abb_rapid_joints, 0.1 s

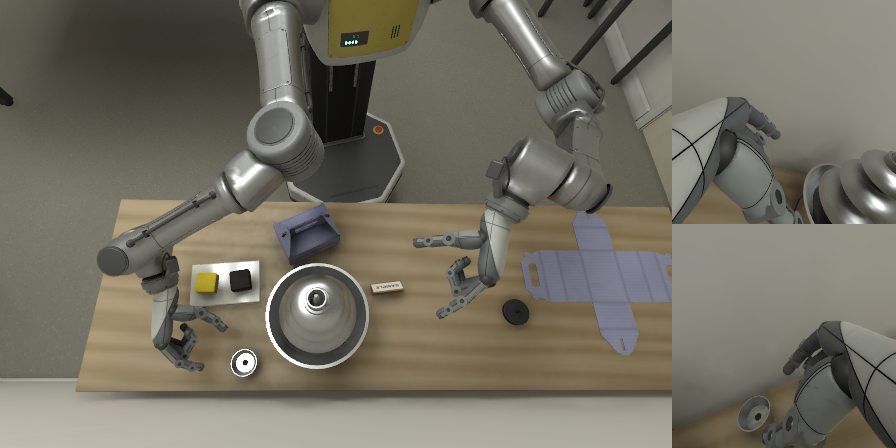R joints 93 20 126 80 -35 -76 -34, 727 -514 82, 54 60 -59, 72 -69 -5, 43, tips 12 10 134, 16 91 135, 7 47 80, -11 44 71. L joints 71 30 -37 77 -114 57 -111, 736 -95 263, -3 -79 -61, -100 -1 6, 73, tips 9 10 133, 16 -112 134, 7 -47 80, -11 -44 72. Torso joints 602. Camera 819 -304 845, -34 13 -93, 27 96 4
T_ROB_R: MoveAbsJ [93.3,20.0,125.6,79.8,-34.9,-76.5,-33.8], vmax, fine, tool0;
T_ROB_R: g_MoveTo 42.7;
T_ROB_R: Set_thumb [12.0,10.4,133.7];
T_ROB_R: Set_index [16.3,91.3,135.4];
T_ROB_R: Set_middle [7.1,47.3,80.4];
T_ROB_R: Set_ring [-10.7,43.8,71.2];
T_ROB_L: MoveAbsJ [71.4,30.4,-37.3,76.6,-114.0,57.1,-110.6], vmax, fine, tool0;
T_ROB_L: g_MoveTo 73.5;
T_ROB_L: Set_thumb [8.7,10.3,132.9];
T_ROB_L: Set_index [16.3,-111.9,133.8];
T_ROB_L: Set_middle [7.0,-46.8,80.1];
T_ROB_L: Set_ring [-11.1,-43.6,71.5];
Set_torso [602.1];

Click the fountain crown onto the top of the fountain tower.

T_ROB_R: MoveAbsJ [92.8,19.9,125.7,79.5,-34.4,-76.1,-34.0], vmax, fine, tool0;
T_ROB_R: g_MoveTo 43.0;
T_ROB_R: Set_thumb [12.0,10.1,133.7];
T_ROB_R: Set_middle [7.1,47.4,79.6];
T_ROB_R: Set_ring [-10.7,43.9,70.7];
T_ROB_L: Set_thumb [8.4,10.2,132.9];
T_ROB_L: Set_middle [7.0,-46.8,80.2];
T_ROB_L: Set_ring [-11.0,-43.3,70.9];
